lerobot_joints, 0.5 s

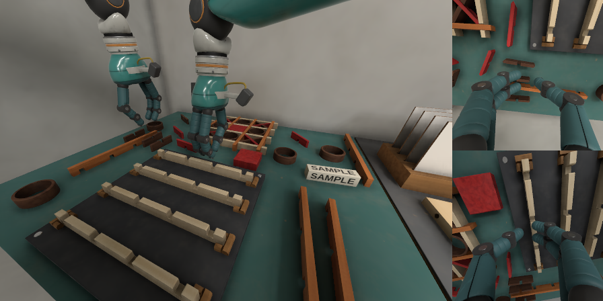R joints 96 7 -79 47 95 -83 -102, 499 101 885, -8 3 -100, -94 34 9, 13, tips 0 -15 144, 12 15 146, -12 15 146. L joints 99 61 -102 75 106 -66 17, 570 300 921, 8 -1 -100, -97 24 -7, 20, tips 0 19 145, 12 -18 147, -12 -18 147. Torso joints 480. Base. Head 10 30. Camera 197 16 1059, 85 15 -50, 17 -99 0
{"right_j1.pos": 96.3, "right_j2.pos": 7.2, "right_j3.pos": -79.1, "right_j4.pos": 46.9, "right_j5.pos": 94.6, "right_j6.pos": -83.0, "right_j7.pos": -102.0, "right_grip.pos": 10, "right_thumb_x.pos": 0.0, "right_thumb_y.pos": -15.3, "right_thumb_z.pos": 144.3, "right_index_x.pos": 11.5, "right_index_y.pos": 14.9, "right_index_z.pos": 146.0, "right_middle_x.pos": -11.5, "right_middle_y.pos": 14.9, "right_middle_z.pos": 146.1, "left_j1.pos": 99.1, "left_j2.pos": 60.9, "left_j3.pos": -101.6, "left_j4.pos": 75.3, "left_j5.pos": 106.3, "left_j6.pos": -66.3, "left_j7.pos": 17.0, "left_grip.pos": 16, "left_thumb_x.pos": 0.0, "left_thumb_y.pos": 19.0, "left_thumb_z.pos": 145.5, "left_index_x.pos": 11.5, "left_index_y.pos": -18.5, "left_index_z.pos": 146.7, "left_middle_x.pos": -11.5, "left_middle_y.pos": -18.4, "left_middle_z.pos": 146.8, "t1.pos": 479.9, "forward.pos": 0.0, "left.pos": 0.0, "turn_left.pos": 0.0, "pan.pos": 9.8, "tilt.pos": 30.1}

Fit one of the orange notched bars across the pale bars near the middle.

{"right_j1.pos": 91.8, "right_j2.pos": 27.6, "right_j3.pos": -78.3, "right_j4.pos": 62.0, "right_j5.pos": 95.3, "right_j6.pos": -80.7, "right_j7.pos": -79.6, "right_grip.pos": 13, "right_thumb_x.pos": 0.0, "right_thumb_y.pos": -16.7, "right_thumb_z.pos": 144.9, "right_index_x.pos": 11.5, "right_index_y.pos": 16.4, "right_index_z.pos": 146.4, "right_middle_x.pos": -11.5, "right_middle_y.pos": 15.4, "right_middle_z.pos": 146.2, "left_j1.pos": 99.1, "left_j2.pos": 60.9, "left_j3.pos": -101.6, "left_j4.pos": 75.4, "left_j5.pos": 106.2, "left_j6.pos": -66.4, "left_j7.pos": 17.0, "left_grip.pos": 16, "left_thumb_x.pos": 0.0, "left_thumb_y.pos": 18.5, "left_thumb_z.pos": 144.9, "left_index_x.pos": 11.5, "left_index_y.pos": -18.6, "left_index_z.pos": 146.3, "left_middle_x.pos": -11.5, "left_middle_y.pos": -18.6, "left_middle_z.pos": 146.4, "t1.pos": 479.5, "forward.pos": 0.1, "left.pos": 0.1, "turn_left.pos": 0.0, "pan.pos": 9.8, "tilt.pos": 30.0}
